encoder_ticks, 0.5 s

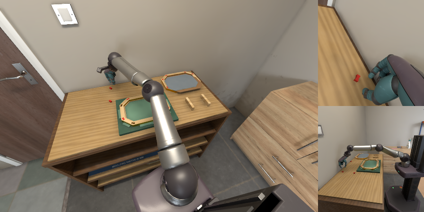R joints 11 69 56 28 -45 58 -11, 826 56 73, 0 0 -100, 94 35 0, 14, tips 15 26 125, 15 68 125, 7 44 74, -10 40 66, -22 39 60. Torso joints 537. Base. Camera 13 114 603, 59 -34 -73, -49 -87 0
2178,2834,2683,2364,1541,2703,1926,14,15,26,125,15,68,125,7,44,74,-10,40,66,-22,39,60,537,0,0,2048

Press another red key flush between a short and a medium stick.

2155,2854,2676,2335,1538,2699,1925,14,15,26,125,15,68,125,7,44,74,-10,40,66,-21,39,60,537,0,0,2048
